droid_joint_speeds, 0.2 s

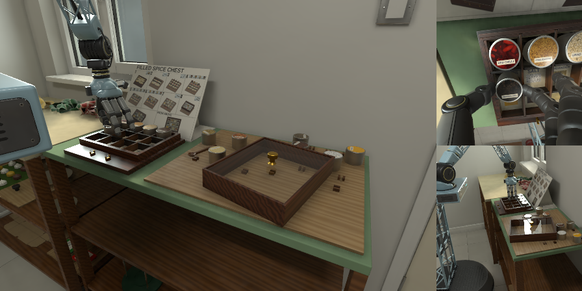R joints -52 49 -8 104 9 29 126, 516 457 72, 0 -4 -100, 5 -100 4, 48, tips 0 -37 175, 30 95 177, 0 34 178, -30 94 176. Torso joints 578. Base. Camera 94 -457 381, 69 60 -40, 66 -76 0

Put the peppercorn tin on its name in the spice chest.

[0.00, 0.04, 0.00, -0.03, 0.00, 0.01, 0.00, 0.77, 0.000, -0.128, 0.042, 0.000, 0.000, 0.000, 0.000, 0.183, 0.083, 0.000, 0.000, 0.000, 0.000, 0.000, 0.000, 0.00]
